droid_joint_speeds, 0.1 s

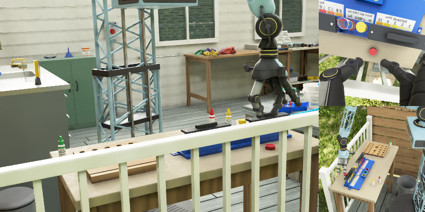R joints 13 70 12 94 -36 21 -54, 715 -47 135, -1 -1 -100, 18 98 -1, 43, tips 0 -34 176, 30 123 159, 0 32 178, -30 123 158. Torso joints 880. Camera 1372 -1140 432, -72 66 -21, 68 73 -5

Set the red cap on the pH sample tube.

[-0.22, 0.24, -0.21, -0.35, 0.50, 0.07, 0.82, 0.71, 0.000, 0.000, 0.000, 0.000, 0.000, 0.000, 0.000, 0.000, 0.000, 0.000, 0.000, 0.000, 0.000]
